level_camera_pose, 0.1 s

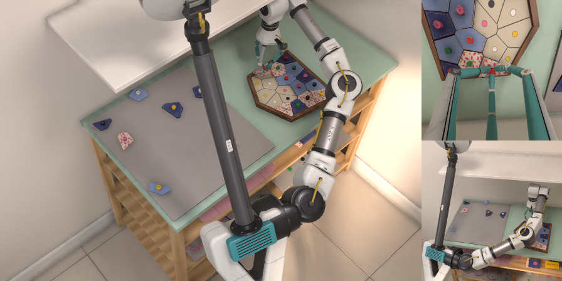R 200 1391 1325, -1 100 0, -100 -1 -9, 11, tips 0 -11 199, 11 7 199, -10 6 199. Base. Camera 1445, 0 81 58, 100 0 0
R550848581499600500400499491011t500500500i500500500m500500500 B500500500

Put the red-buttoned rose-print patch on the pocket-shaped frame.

R552848582500600501400500493000t500505498i491496497m509497497
